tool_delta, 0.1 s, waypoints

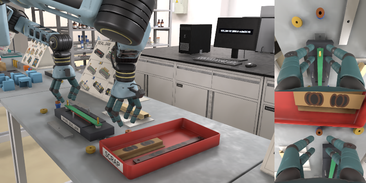R -43 313 795, -5 100 6, -79 0 -62, 30, tips 19 -23 131, 19 24 131, -19 23 131, -19 -23 131. L -289 309 1017, 4 100 -4, 79 0 62, 29, tips 18 23 131, 19 -23 131, -19 -23 131, -19 23 131. Base. Camera 1232, 0 27 96, 100 0 0

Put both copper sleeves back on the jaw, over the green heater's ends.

R503497509501501500499t500499499i500500500m500501500r500500500 L574499506501498500499t500499500i500500500m500500500r500500500 B501500500
